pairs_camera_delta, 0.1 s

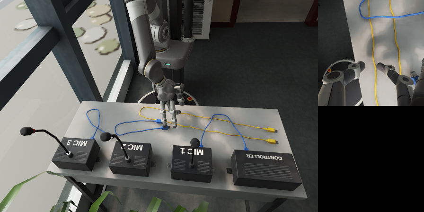R 107 4 1044, 53 63 58, -39 78 -49, 28, tips 0 -27 176, 30 124 157, 0 25 178, -30 126 156. Base. Camera 831, -8 -66 -74

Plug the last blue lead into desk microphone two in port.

position x=+10 y=+12 z=-9 rotation rx=+0.7 ry=+0.3 rz=-0.7 grip=+1 thumb thumb_x=+0 thumb_y=+1 thumb_z=-1 index index_x=+0 index_y=+0 index_z=+0 middle middle_x=+0 middle_y=+0 middle_z=+0 ring ring_x=+0 ring_y=-2 ring_z=+1 | base forward=+0 left=+0 turn_left=+0.0
